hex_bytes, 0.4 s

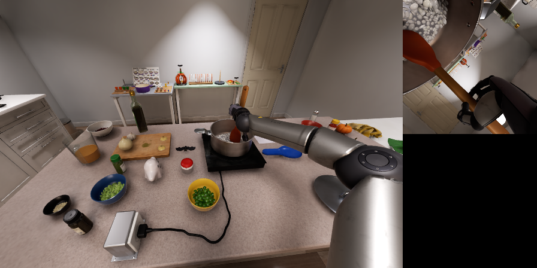R 195 284 598, 65 18 74, -75 1 66, 7, tips 15 25 91, 15 52 91, 5 38 53, -8 37 47. Base. Head -6 35. Camera 1465, 0 58 81, 100 0 0

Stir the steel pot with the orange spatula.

8338686F1800800800FFF800800800800800800800800800800800800800800800800800
